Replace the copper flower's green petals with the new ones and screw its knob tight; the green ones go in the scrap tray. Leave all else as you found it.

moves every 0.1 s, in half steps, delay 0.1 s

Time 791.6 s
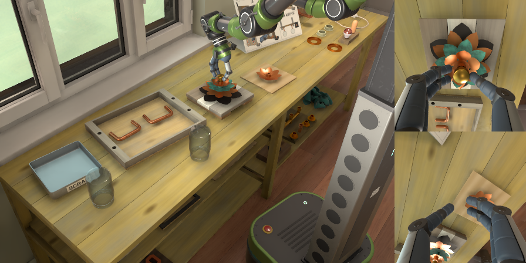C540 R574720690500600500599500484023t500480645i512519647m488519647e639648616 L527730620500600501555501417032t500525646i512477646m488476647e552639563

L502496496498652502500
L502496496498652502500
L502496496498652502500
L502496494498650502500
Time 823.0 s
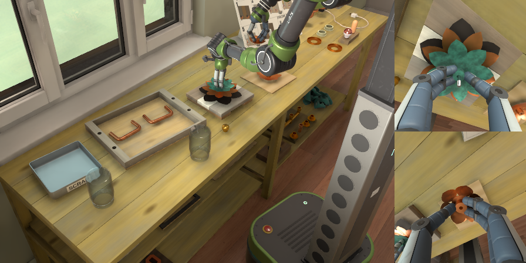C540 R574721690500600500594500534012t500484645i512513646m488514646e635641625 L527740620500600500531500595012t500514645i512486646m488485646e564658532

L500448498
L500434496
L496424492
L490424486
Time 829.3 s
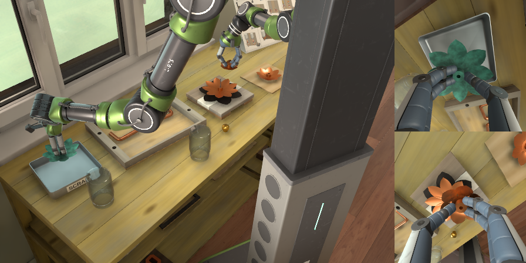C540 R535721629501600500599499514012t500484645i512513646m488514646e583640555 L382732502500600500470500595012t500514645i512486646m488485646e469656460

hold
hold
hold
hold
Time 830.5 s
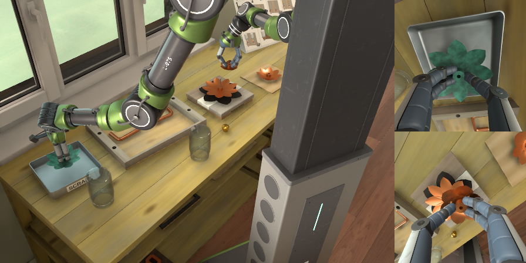C540 R536721630500600500599500514012t500484645i512513646m488514646e582640554 L382744504501600500452500587012t500514645i512486646m488486646e466655461

L502572500500466502500
L502554498500478502500
L502536500t500496498i500504498m500505498
L504520498t500499500i500501500m500502500
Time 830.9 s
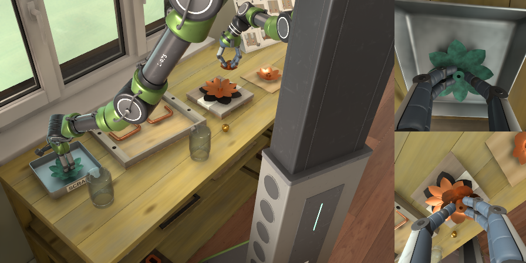C540 R536721630501600500599499514012t500484645i512513646m488514646e582640554 L382755504500600500437500577012t500514645i512486646m488486646e461652464

L504508498500498500500t500501500i500499500m500499500
Lt500502500i500497500m500498500
Lt500503500i500496500m500496500
Lt500504500i500496500m500496500
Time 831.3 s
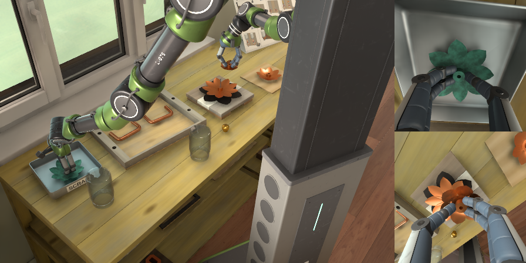C540 R536721629500600500599500514012t500484645i512513646m488514646e582640554 L382757504500600500436500576014t500516645i512484646m488484646e459651465

hold
Lt500504500i500497500m500497500
Lt500504501i500497501
Lt500504501i500497501m500497500
Lt500504502i500497501m500497501
Lt500504502
Lt500504501i500496501
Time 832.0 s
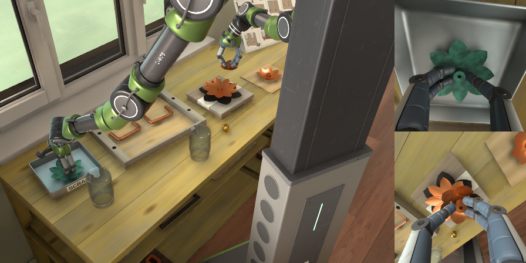C540 R536721630500600500599500514012t500484645i512513646m488514646e582640554 L382757504500600500435500576020t500518645i512482646m488481646e459650465

Lt500504501m500498501
Li500497501
L504500498
L504490500
L504474500
L508444502
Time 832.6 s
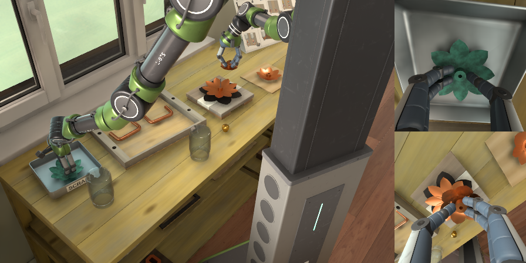C540 R536721630500600500599500514012t500484645i512513646m488514646e582640554 L382757504500600500435500576025t500521646i512480646m488479646e459651465

L516416506500502500500t500500499i500501500m500502500
L542404517500506500500t500499500i500502500
L570406533500514500500
L597428547500520500500t500499500
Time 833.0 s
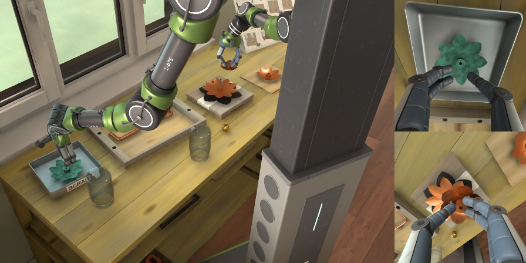C540 R536721630501600500599499514012t500484645i512513646m488514646e582640554 L385745506500600500437500578024t500522646i512480647m488480647e469656462

L613450559500526500500
L623468564500530500500
L625476568500532500500
L627480568500532498500
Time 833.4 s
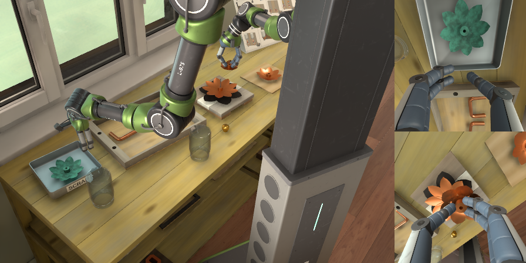C540 R536721630500600500599500514012t500484645i512513646m488514646e582640554 L400737514500600500447500585023t500521646i512481647m488481646e483661459

L627482568500530498500
L627482566500530498500
L627482566502532500500
L627482568502532500500
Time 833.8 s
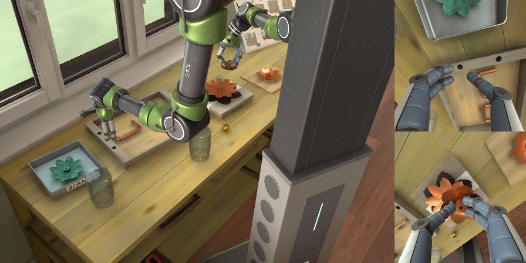C540 R536721630500600500599500514012t500484645i512513646m488514646e582640554 L422734527500600500464500593023t500521646i512481647m488481646e493662456

L627482568502532498500
L627482568500530498500
L625482566500530498500
L625480568500532498500
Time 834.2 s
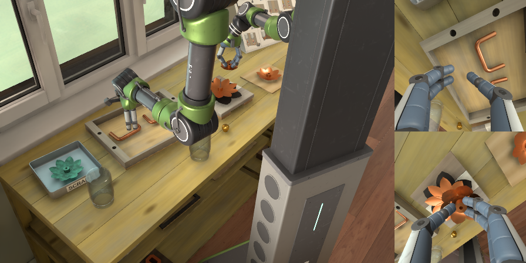C540 R536721630500600500599500514012t500484645i512513646m488514646e582640554 L442731539500600500481500598023t500521646i512481647m488481646e498663454

L625480566502532498500
L627480568502532498500
L627482566502530498500
L627482568500530500500
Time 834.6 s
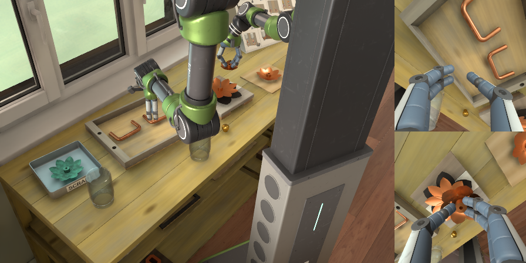C540 R536721630500600500599500514012t500484645i512513646m488514646e582640554 L462728550500600500498500600023t500521646i512481647m488481646e500663455

L625482566500530500500
L619482564500530500500
L607484557500528498500
L583486545502522498500
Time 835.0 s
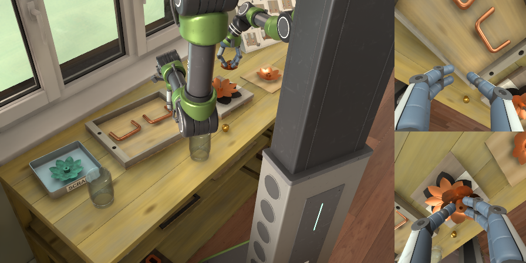C540 R536721630500600500599500514012t500484645i512513646m488514646e582640554 L481726561499600499515501599023t500521646i512481647m488481646e500663459

L558490529502514498500
L534494516
L516496506
hold
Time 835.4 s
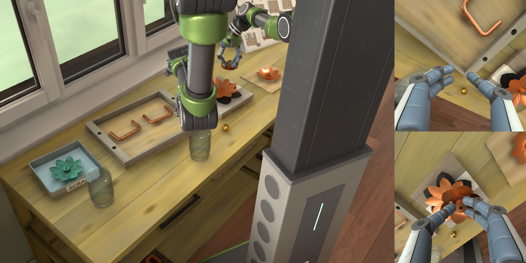C540 R536721630500600500599500514012t500484645i512513646m488514646e582640554 L490724567500600500522500597023t500521646i512481647m488481646e501662464

hold
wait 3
Rt500506498m500497499
L498500498
hold
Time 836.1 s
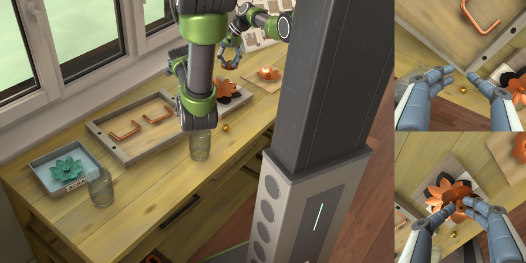C540 R536721630500600500599500514012t500484645i512513646m488514646e582640554 L491724567500600500523500597023t500521646i512481647m488481646e501662464

hold
hold
L500498498 B500499500
B502495499
B506489498
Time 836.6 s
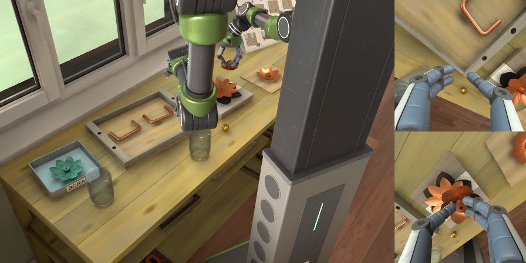C540 R536721630500600500599500514012t500485645i512513646m488514646e582640554 L491724567500600500523500597023t500521646i512481647m488481646e501662464

B511480497
B515472495
B519464494
B522458493
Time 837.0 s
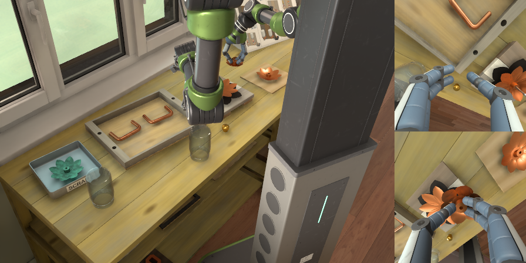C540 R544720638501600500599499512012t500485645i512513646m488514646e588640561 L498724576500600500524499597023t500521646i512481647m488481646e506662472

B525452492
B527447491
B529444491
B530441490
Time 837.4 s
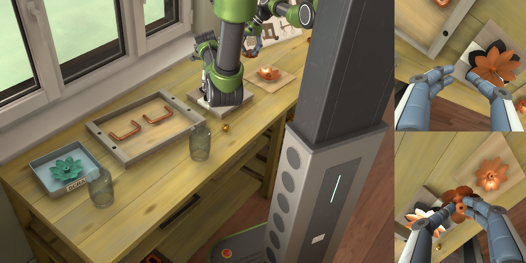C540 R564721659501600500600499510012t500485645i512513646m488514646e605640579 L516724597500600500526500597023t500521646i512481647m488481646e521662492

B531439490
B532439490
B531440490
B530442490
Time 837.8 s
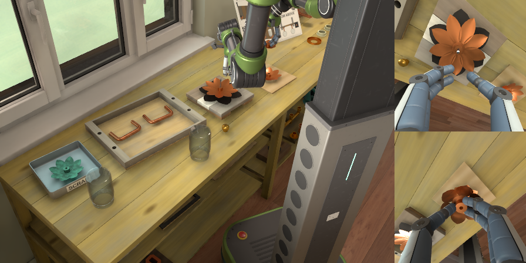C540 R589721682500600500600500507012t500485645i512513646m488514646e627640601 L539724623500600500529500596023t500521646i512481647m488481646e540662516

B529445491
B527449491
B523454492
B520460493
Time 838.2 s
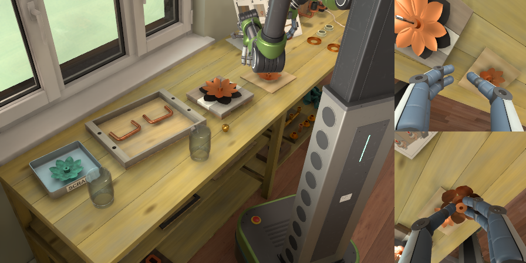C540 R612721703500600500600500504012t500485645i512513646m488514646e647640620 L560724645500600500532500595023t500521646i512481647m488481646e558662539

B517467495
B514475496
B509483497
B505491498
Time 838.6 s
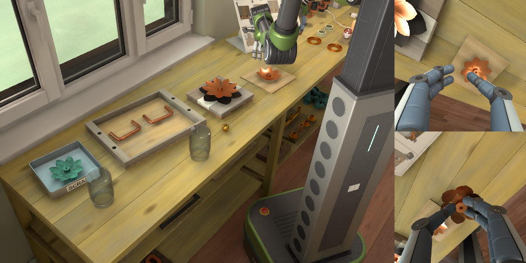C540 R625721714500600500600500503012t500485645i512513646m488514646e660641632 L572724656500600500533500594023t500521646i512481647m488481646e570662552

hold
hold
hold
hold
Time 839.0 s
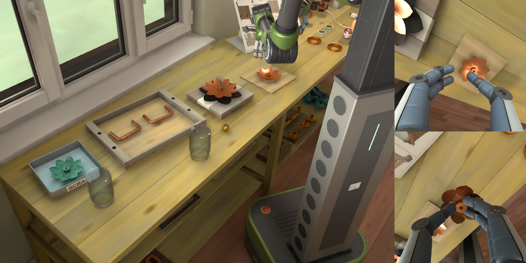C540 R625721714500600500600500502012t500485645i512513646m488514646e663641634 L573724657500600500533500594023t500521646i512481647m488481646e572662554

hold
L508506504
L512516506500502500500
L524534512500504500500
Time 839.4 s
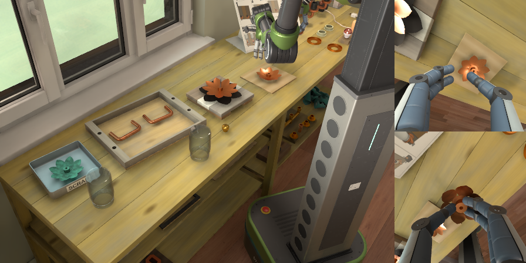C540 R626721715500600500600500502012t500485645i512513646m488514646e662640634 L574725658500600500533500594023t500521646i512481647m488481646e572662554

L536552518500506500500
L550570527500506500500
L560584533500508500500
L560584535502508500500
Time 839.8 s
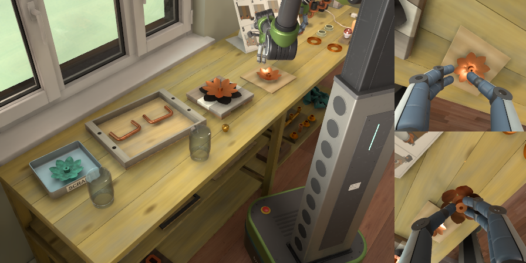C540 R625721715500600500600500502012t500485645i512513646m488514646e663640634 L579733661500600500536500593023t500521646i512481647m488481646e573661559

L554576529502508500500
L542558521
L528538512500504500500
L516520506
